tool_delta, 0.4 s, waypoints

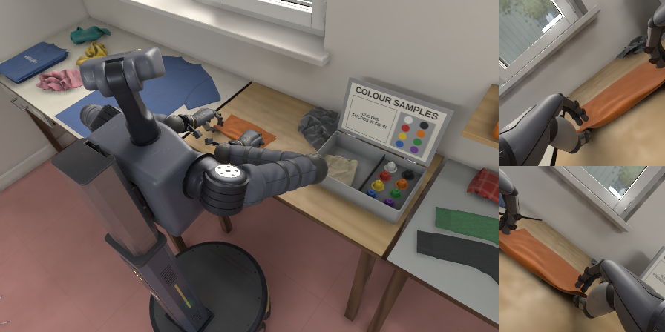R -90 983 976, 24 90 36, 53 -43 73, 12, tips 15 34 124, 24 61 125, 6 61 125, -10 40 63, -21 39 57. L -247 984 1111, 31 90 30, -62 43 -66, 16, tips 15 -32 124, 24 -63 125, 6 -62 125, -10 -41 62, -21 -39 58. Base. Camera 1006, -8 75 66, 99 11 0

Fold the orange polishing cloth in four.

R500495497513500500516t500492501i500506501m500506500r500500504l500499503 L501505497487500501513t500507500i500495500m500495500r500500503l500500502 B500500500
